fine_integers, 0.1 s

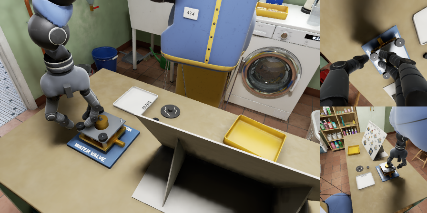R 761 -207 105, -1 -1 -100, -74 67 0, 25, tips 0 -25 177, 15 23 178, -15 23 178. Camera 1090 161 552, -71 -25 -66, -36 93 3
76094,-20685,10511,12678,-28599,50,2534,0,-2483,17658,1517,2300,17845,-1517,2303,17782

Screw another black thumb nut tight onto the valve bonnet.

76182,-20587,10569,18500,-25307,-36,2551,0,-2420,17651,1517,2311,17840,-1517,2314,17777
